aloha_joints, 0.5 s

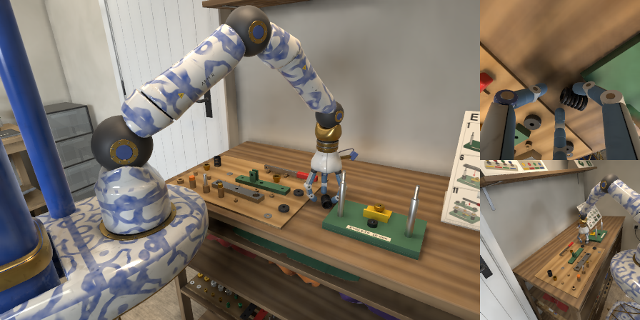R joints 18 49 5 88 -5 43 134, 570 -129 24, 0 1 -100, -82 -58 0, 47, tips 0 -32 147, 28 16 146, -28 16 147. Torso joints 535. Base. Camera -104 -559 464, 59 72 -38, 76 -65 -6
[0.309, 0.863, 0.087, 1.532, -0.089, 0.749, 2.340, 0.33, 0.000, -0.032, 0.147, 0.028, 0.016, 0.146, -0.028, 0.016, 0.147, 0.535, 0.000, 0.000, 0.000]

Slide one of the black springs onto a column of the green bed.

[0.310, 0.863, 0.087, 1.532, -0.088, 0.750, 2.339, 0.26, 0.000, -0.031, 0.147, 0.021, 0.012, 0.148, -0.020, 0.012, 0.148, 0.535, 0.000, 0.000, 0.000]
